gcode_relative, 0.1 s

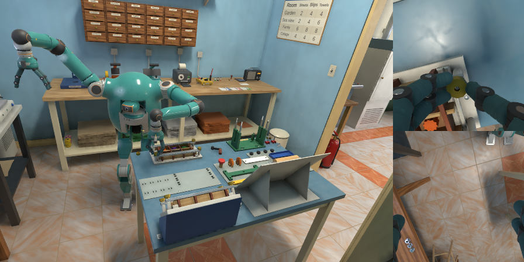R 373 -481 407, 0 0 -100, 0 100 0, 126, tips 0 -75 146, 12 74 147, -12 74 147. L 513 148 77, 0 0 -100, -10 -100 0, 15, tips 0 17 145, 12 -15 146, -12 -16 146. Base. Camera 1650 128 805, -87 19 -45, 17 98 9

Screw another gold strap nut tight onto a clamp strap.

T2 G91 G1 X-0.8 Y-0.2 Z0.0 A-0.1 B0.1 C-12.6 S0.2
